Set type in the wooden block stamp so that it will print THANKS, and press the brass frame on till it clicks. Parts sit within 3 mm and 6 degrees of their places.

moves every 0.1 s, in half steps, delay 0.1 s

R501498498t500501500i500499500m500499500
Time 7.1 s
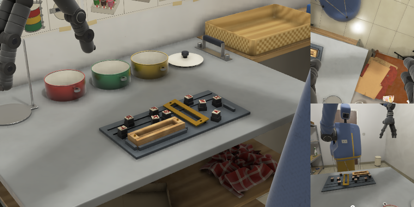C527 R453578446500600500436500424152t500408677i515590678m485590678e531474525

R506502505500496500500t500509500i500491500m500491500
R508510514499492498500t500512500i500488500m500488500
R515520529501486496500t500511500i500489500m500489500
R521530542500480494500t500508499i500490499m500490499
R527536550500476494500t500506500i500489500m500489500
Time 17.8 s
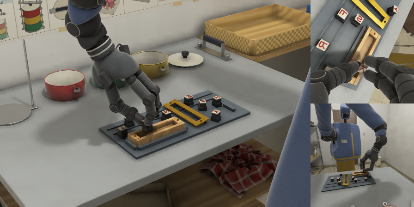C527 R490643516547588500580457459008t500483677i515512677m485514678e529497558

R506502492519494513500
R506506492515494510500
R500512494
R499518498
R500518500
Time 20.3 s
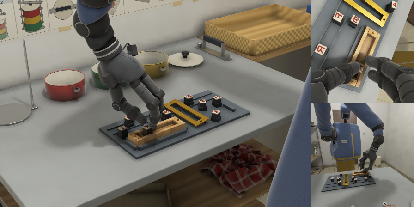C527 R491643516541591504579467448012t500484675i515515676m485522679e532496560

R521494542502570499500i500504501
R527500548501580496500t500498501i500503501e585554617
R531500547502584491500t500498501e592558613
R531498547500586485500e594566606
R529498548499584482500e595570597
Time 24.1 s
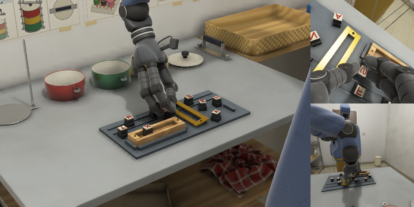C527 R503648539531581450453468418007t500485676i515512677m485517678e576530611

R499448496
R495466491502492501500
R491484484506478507500i500499500m500492497
R483496470508460512500e431452450
R475496459511442516500e408438429
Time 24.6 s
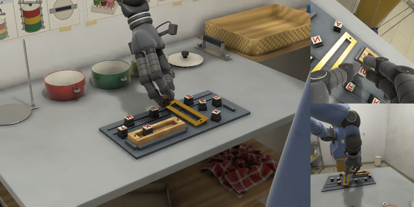C527 R502640537533583456464468412005t500485676i515510676m485516678e575522608

R471494452511432516500e395446419
R471496450510428512500
R473498452508428506500
R474498454509430502500
R474496455508432498500
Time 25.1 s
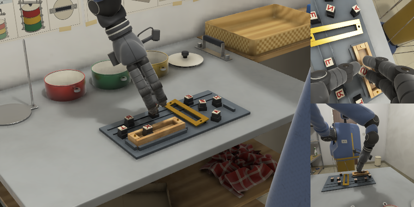C527 R495640526543589487526474407005t500485676i515510676m485516678e548507585

R475498457507434494500e407456367
R474498455503436491500e411462361
R477498457502438487500e416472356
R477498459503440482500
R482500466503450482500
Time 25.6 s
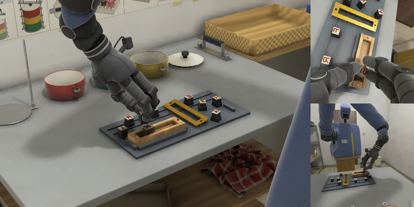C527 R488640516549585518572472437005t500485676i515510676m485516678e524496549

R485502471502462485500
R491504484500478492500
R498506494
hold
R502500499
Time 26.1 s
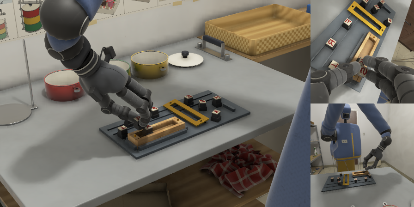C527 R486641512551581530582465455005t500485676i515510676m485516678e514495528

hold
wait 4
R502498499
hold
hold
R502508499502500499500m500491497
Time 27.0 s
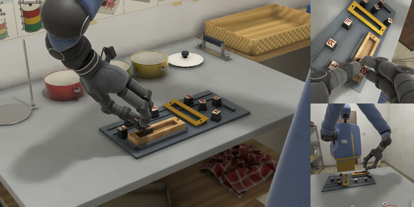C527 R486641512551581530582465455005t500485676i515510676m485516678e514495528

R504518501504502499500
R505518503504502499500
R502508501
R502504499
R504504499
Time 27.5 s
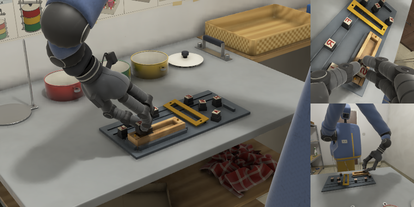C527 R486644513552580531581465453005t500485676i515510676m485516678e512498528

R502506499
R501510498
R501512498
R499510498
hold
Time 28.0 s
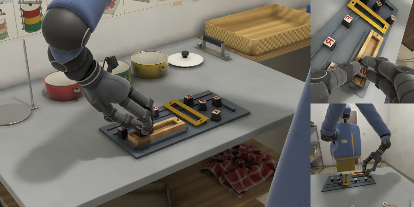C527 R487647513552580531581465453004t500486676i515510676m485516678e511499529

hold
R501504498500510500500t500502500m500493498
R502504499500518500500t500501500m500497499
R504504499498514499500t500499500i500501500m500501500
R504500499t500497500i500503500m500501500
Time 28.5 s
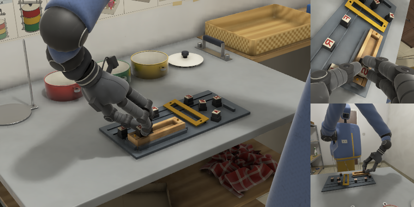C527 R486647513553580528578466448004t500487675i515510676m485518679e511501531

R505484496t500495500i500504500m500502499e504488493
R506468498t500494500i500505500m500503499e515474494
R515466510495500506500t500496500
R528476525490498509500t500496501i500505501m500501500
R543488541483498513500i500505501e569466586
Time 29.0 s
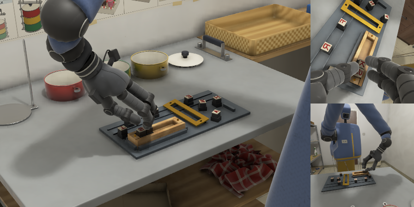C527 R488643514553581525577466447014t500482675i515515676m485522678e515497534

R550494550480498516500t500497501i500505502e589468605
R555494553478498519500t500498501e603478622
R557496552479498521500e613490627
R557496552479498521500e620496623
R557496552478498519500e626502615
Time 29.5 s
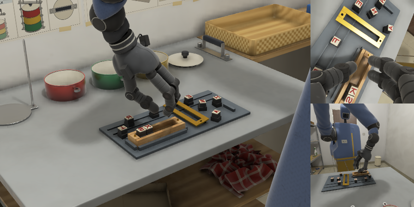C527 R500642527540591512584469454020t500478676i515520678m485521678e539490562

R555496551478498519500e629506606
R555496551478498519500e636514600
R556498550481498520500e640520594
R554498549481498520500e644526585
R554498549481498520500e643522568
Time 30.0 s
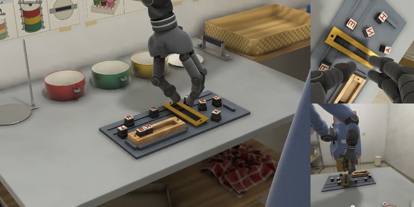C527 R515642541522597494589477462020t500478676i515520678m485521678e575491589

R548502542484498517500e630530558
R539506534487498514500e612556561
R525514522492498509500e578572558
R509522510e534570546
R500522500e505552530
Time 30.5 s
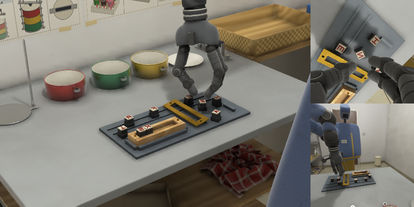C527 R526643551508598481593486466020t500478676i515520678m485521678e606502606

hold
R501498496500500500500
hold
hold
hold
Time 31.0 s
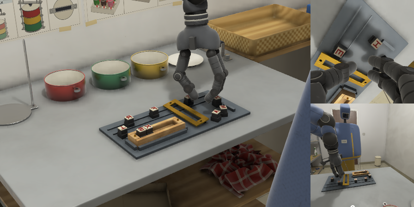C527 R526646552508598480593485466020t500478676i515520678m485521678e607509610

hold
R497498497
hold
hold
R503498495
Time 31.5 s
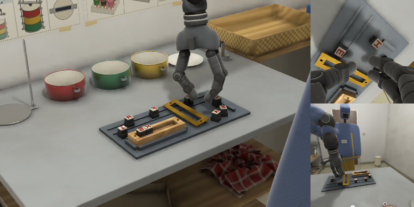C527 R525646552508598480593485466020t500478676i515520678m485521678e606509610

R512494490496500499500e521524515
R524490482491500498500e542550529
R542492471483498499500e562578540
R554496463479498498500e569578536
R549500467480498497500
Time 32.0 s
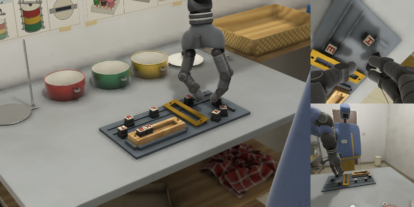C527 R530645548509596474593482468020t500478676i515520678m485521678e614517615

R532502476487500498500
R516502485493500498500
R504500493
hold
hold
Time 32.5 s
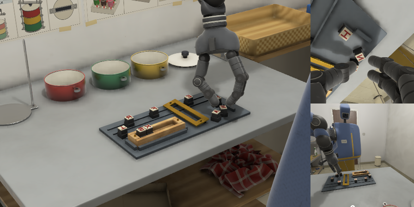C527 R538646543510593464593478470020t500478676i515520678m485521678e622525618

hold
hold
hold
R501498498
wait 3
R499510496
R499522496
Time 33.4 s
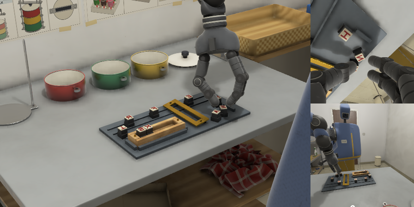C527 R538646543511593464593478470020t500478676i515520678m485521678e623525618

R499526496
R499518498
R501508498
hold
hold
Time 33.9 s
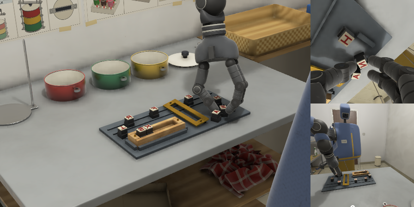C527 R538651543511593464593478470020t500478676i515520678m485521678e620528619

hold
R499498496t500504500i500496500m500496500
Rt500505500i500495500m500495500
R499498496499500498500m500495500
Rt500505500i500495500m500495500
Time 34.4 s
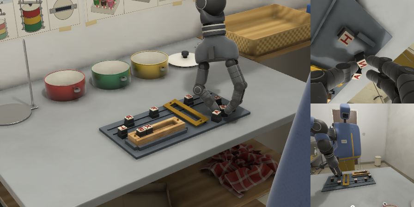C527 R538651543511593464593478470013t500482676i515517678m485518678e620528619

R499496498t500501500i500499500m500499500
R501492498t500503499i500497499m500498499
R501474498t500506497i500495498m500496498
R499454498t500507497e521478494
R499446496t500507497i500493497m500495498e522470491
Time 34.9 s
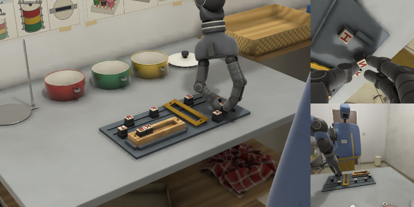C527 R538648543511592463593477470008t500484676i515516678m485513677e621527619

R498450494501498502500t500506498m500497499
R488470489504484505500
R476488482507468508500
R458496471512446511500e404476485
R445498462514428513500e373462471
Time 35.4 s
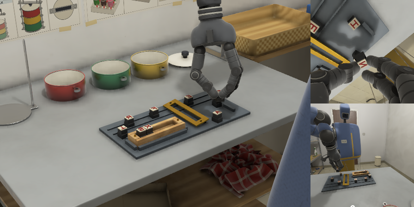C527 R535640541512594469597483485005t500485676i515516678m485510676e618520616

R441498457516420512500e360450456
R444496458515420510500e365446446
R446494460512422507500e371450436
R447496461511422501500e373454429
R445498462510422499500e376458420
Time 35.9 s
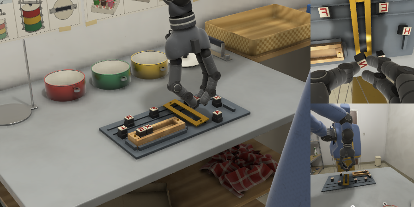C527 R520640531519598492584488553005t500485676i515516678m485510676e582507603

R444498460511422495500
R444498460510422491500
R446498460509422487500
R444498460508422483500e392470388
R447498461506426484500e403472385
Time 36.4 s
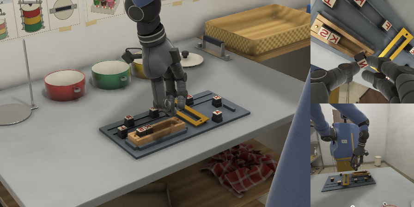C527 R505640522524596516526478594005t500485676i515516678m485510676e549497578

R459500468504442484500
R475502478503460489500
R486504489503480495500
R497504497
hold
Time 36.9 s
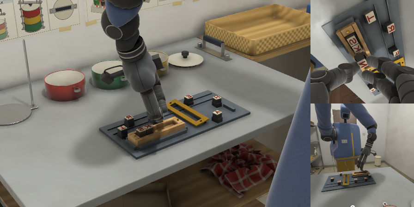C527 R497641516526592529486474596005t500485676i515516678m485510676e532492556

hold
hold
R500500500
R501502504498502499500
R501510504
R500518500
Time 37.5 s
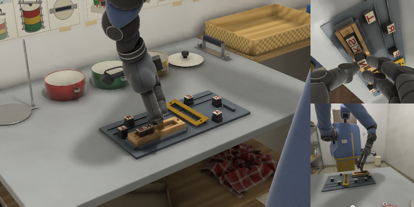C527 R497641517526592528486475596005t500485676i515516678m485510676e532493557

R499520496
R499518496
R499516496
R496516495
Ri500492497
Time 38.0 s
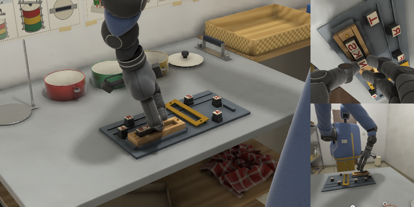C527 R497647517527592527487475596005t500485676i515516678m485510676e529497558

R499506496t500503499i500490496
hold
hold
R500504500500490500500t500501500i500493498
R500504500500482500500i500497499
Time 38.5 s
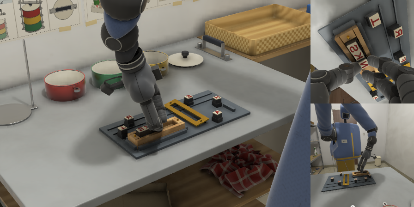C527 R497647517526592527487476596004t500487674i515517678m485510676e529498558

R502504499502486501500t500499500i500501500m500501500
R502502499t500498500i500502500m500502500
R501484498t500496500i500503500m500504500
R504466499500502500500
R514462504506516505500e523474500
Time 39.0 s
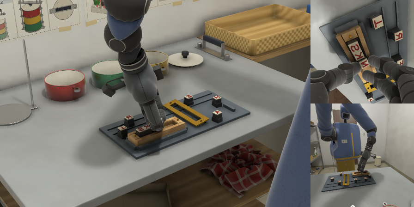C527 R497647517524592530478475594008t500485674i515520678m485511676e529496557

R527472513513534509500t500497501i500499500m500504501
R544486522523556514500t500496502m500505502
R555496532530574518500t500496502m500505502
R562500534536582523500m500504501e508508519
R563500536536584525500e508504514
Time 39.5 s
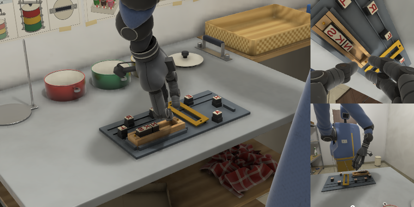C527 R505641522526590534518461590016t500480676i515520678m485517677e534493559

R564498533537582527500t500499500e510500512
R562498534538578529500e510476485
R562498534540578528500e508474477
R562496534540578530500e507488494
R560500532538574530500e506500505
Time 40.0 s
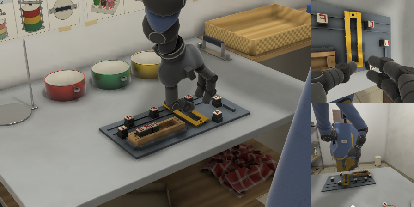C527 R522641533532585542581453536018t500479676i515520678m485520678e538489559

R547506526532558524500e496484478
R532512518523540516500e489486470
R516516504513520509500e483504484
R504520499
hold
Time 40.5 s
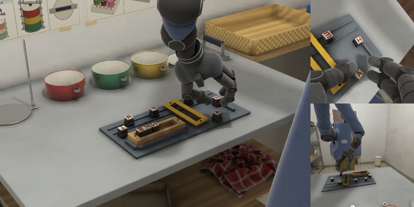C527 R533644539535581547593468484018t500479676i515520678m485520678e537487556

R501504498
hold
hold
R502510493500526500500
R503522489500550500500
